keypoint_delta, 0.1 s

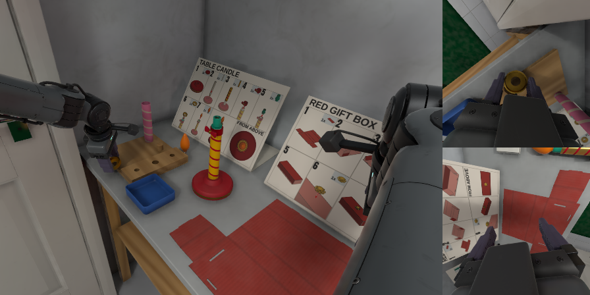R 264 303 293, 21 94 26, -43 33 -84, 94. L -304 498 656, -2 96 28, -1 -28 96, 49. Base. Camera 540, 4 54 84, 100 -7 0

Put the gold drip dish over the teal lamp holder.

R500500500 L499473499512500493495496515 B500500500
